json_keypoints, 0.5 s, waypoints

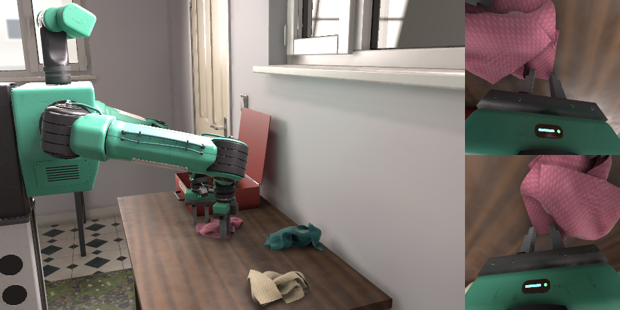R 545 -47 16, 0 0 -100, 60 80 0, 30. L 494 93 15, 0 0 -100, -96 29 0, 31. Base. Camera 130 -1332 618, 32 92 -23, 94 -33 -2
{"right": {"points": [544.9, -46.4, 136.1, 529.6, -66.6, 16.2, 559.9, -26.6, 16.0]}, "left": {"points": [494.8, 93.3, 134.7, 470.1, 100.3, 14.8, 518.6, 85.9, 14.6]}, "base": [0.0, 0.0, 0.000]}

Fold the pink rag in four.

{"right": {"points": [544.6, -46.8, 133.8, 529.2, -66.8, 13.8, 559.7, -26.9, 13.8]}, "left": {"points": [494.9, 92.7, 131.8, 470.2, 99.8, 11.9, 518.7, 85.4, 11.7]}, "base": [-0.1, 0.2, 0.000]}
